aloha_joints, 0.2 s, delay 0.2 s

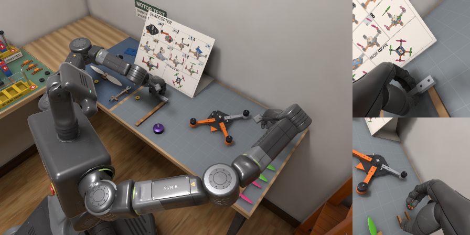R joints 114 35 -95 43 122 -75 -46, 676 -286 141, 0 0 -100, 61 79 0, 32, tips 15 23 124, 24 70 125, 7 70 125, -10 40 66, -21 39 60. L joints 105 53 -94 123 56 -86 86, 497 212 29, 0 1 -100, -96 -26 -1, 9, tips 15 -36 124, 24 -60 125, 6 -59 125, -10 -41 57, -21 -40 52. Torso joints 187. Base. Camera 44 -594 935, 37 54 -76, 82 -57 0
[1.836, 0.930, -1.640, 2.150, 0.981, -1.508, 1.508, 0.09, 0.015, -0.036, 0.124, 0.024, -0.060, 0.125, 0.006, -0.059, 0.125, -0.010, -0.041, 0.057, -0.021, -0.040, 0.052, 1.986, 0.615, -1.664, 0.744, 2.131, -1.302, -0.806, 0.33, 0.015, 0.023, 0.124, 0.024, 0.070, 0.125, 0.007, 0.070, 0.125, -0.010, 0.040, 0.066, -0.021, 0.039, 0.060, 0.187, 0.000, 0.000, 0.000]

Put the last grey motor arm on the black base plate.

[1.907, 0.927, -1.623, 2.137, 1.060, -1.535, 1.477, 0.00, 0.016, -0.054, 0.117, 0.022, -0.051, 0.122, 0.005, -0.050, 0.121, -0.010, -0.044, 0.056, -0.021, -0.041, 0.051, 1.983, 0.614, -1.665, 0.742, 2.131, -1.300, -0.808, 0.33, 0.015, 0.023, 0.124, 0.024, 0.070, 0.125, 0.007, 0.070, 0.125, -0.010, 0.041, 0.065, -0.021, 0.039, 0.060, 0.188, 0.000, 0.000, 0.000]
